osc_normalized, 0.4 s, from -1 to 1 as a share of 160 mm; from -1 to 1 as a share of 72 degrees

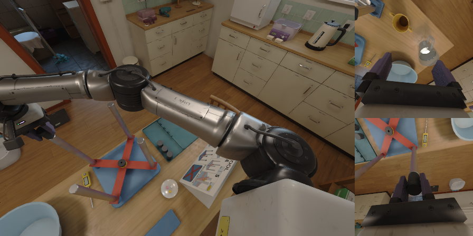R 684 -106 411, 0 0 -100, 44 90 0, 29. L 360 330 309, 0 0 -100, 0 100 0, 94. Base. Camera 188 -67 807, 22 -54 -81, -92 -38 0

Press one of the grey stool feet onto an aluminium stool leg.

[0.002, 0.002, -0.133, 0.000, 0.000, 0.000, 0.55, 0.000, 0.000, 0.000, 0.000, 0.000, 0.000, -1.00, 0.000, 0.000, 0.000]
